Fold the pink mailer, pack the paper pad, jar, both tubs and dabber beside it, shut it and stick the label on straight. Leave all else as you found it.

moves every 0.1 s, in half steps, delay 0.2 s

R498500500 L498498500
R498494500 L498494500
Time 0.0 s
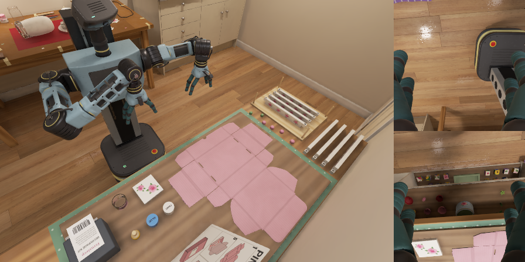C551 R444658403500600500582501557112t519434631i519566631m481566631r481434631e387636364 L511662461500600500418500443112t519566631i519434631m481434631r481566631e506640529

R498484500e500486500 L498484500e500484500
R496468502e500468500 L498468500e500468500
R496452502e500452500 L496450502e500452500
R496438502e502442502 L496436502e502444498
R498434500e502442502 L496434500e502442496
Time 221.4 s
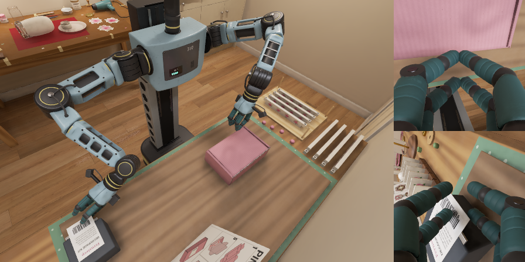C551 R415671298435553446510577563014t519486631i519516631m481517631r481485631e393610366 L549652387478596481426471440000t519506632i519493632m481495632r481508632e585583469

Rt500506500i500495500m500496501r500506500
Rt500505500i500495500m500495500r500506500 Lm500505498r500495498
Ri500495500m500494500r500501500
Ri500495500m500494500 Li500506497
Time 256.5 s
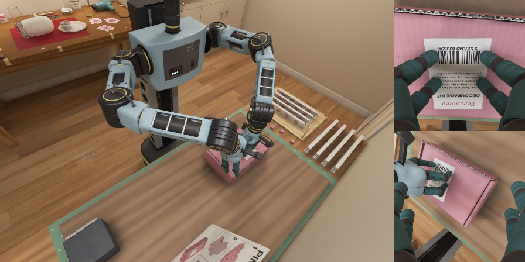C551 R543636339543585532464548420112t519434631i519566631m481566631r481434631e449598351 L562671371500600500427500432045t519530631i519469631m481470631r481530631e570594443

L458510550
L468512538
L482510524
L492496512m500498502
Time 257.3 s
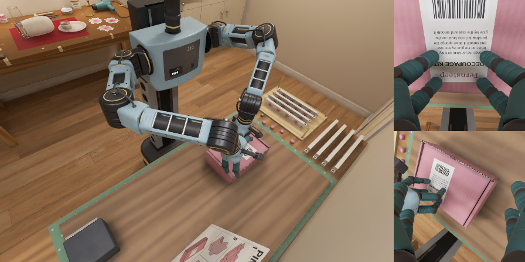C551 R543637339542585532464548420112t519434631i519566631m481566631r481434631e449598351 L554669380500600500427500432045t519530631i519469631m481470632r481530632e573587449

Lm500501499r500499499
L500498502
hold
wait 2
R500498506
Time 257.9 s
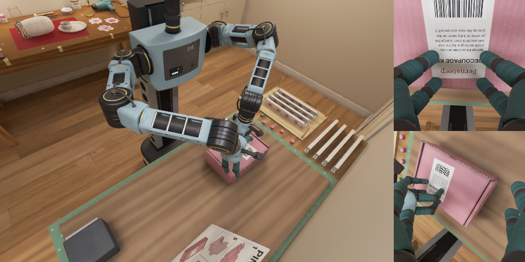C551 R543636339542585532464548420112t519434631i519566631m481566631r481434631e449598351 L554667380500600500427500432045t519530631i519469631m481470631r481530631e573586449

hold
hold
hold
L502464518t500506500i500495500m500494500r500506500
L506430532t500518500i500483500m500482500r500518500
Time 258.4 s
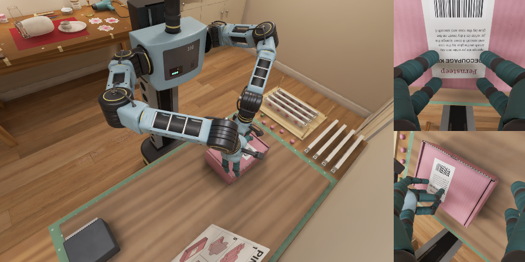C551 R543636339542585532464548420112t519434631i519566631m481566631r481434631e449598351 L554667380500600500427500432045t519530631i519469631m481470631r481530631e573586449

L508404550t500528500i500471500m500471500r500529500
L510402560t500526500i500470500m500470500r500529500e518444562
L512406570i500478499m500478499r500522499
L514412574t500510499
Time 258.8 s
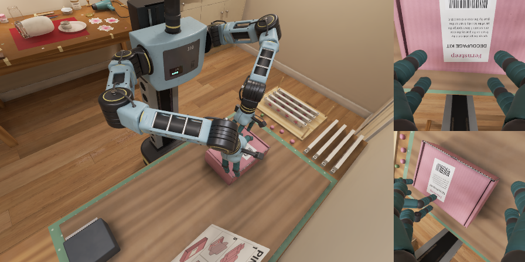C551 R543636339543585532464548420112t519434631i519566631m481566631r481434631e449598351 L555657385500600499427500432086t519552632i519450632m481450632r481550632e575581455

L512420574
L512432570502500500500
L508450554
L506466538
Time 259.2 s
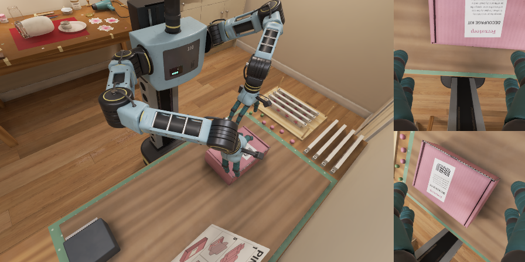C551 R543636340542585532464548420112t519434631i519566631m481566631r481434631e449598351 L557642396500600499427499432112t519566631i519434631m481434631r481566631e579572467

L502482522
hold
L500496504
hold
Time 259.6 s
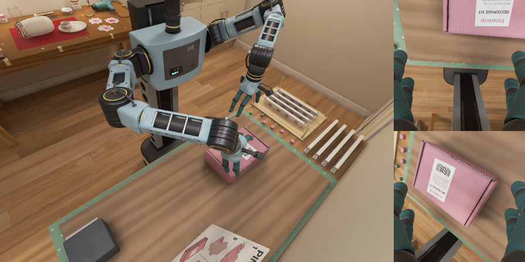C551 R543636340542585532464548420112t519434631i519566631m481566631r481434631e449598351 L558637402500600499427500432112t519566631i519434631m481434631r481566631e580570475

hold
hold
hold
hold
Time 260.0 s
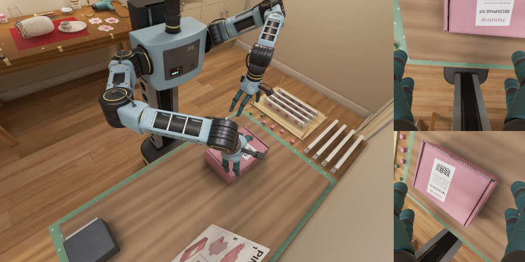C551 R543636340542585532464548420112t519434631i519566631m481566631r481434631e449598351 L558636402500600500427500432112t519566631i519434631m481434631r481566631e580570475

hold
hold
hold
hold
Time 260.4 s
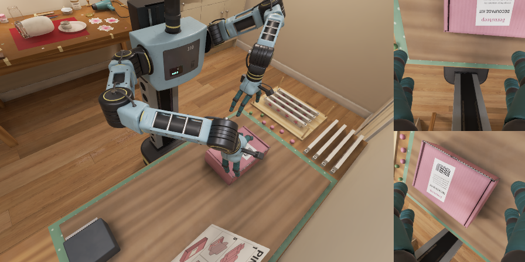C551 R543636340542585532464548420112t519434631i519566631m481566631r481434631e449598351 L558636402500600500427500432112t519566631i519434631m481434631r481566631e580570475

hold
hold
hold
hold
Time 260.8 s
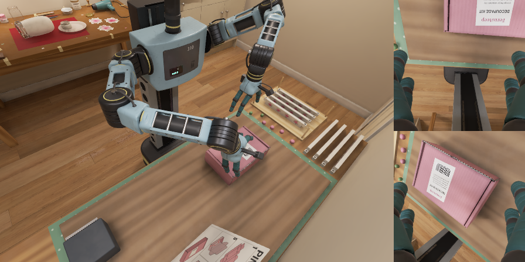C551 R543636340542585532464548420112t519434631i519566631m481566631r481434631e449598351 L558636402500600500427500432112t519566631i519434631m481434631r481566631e580570475

done
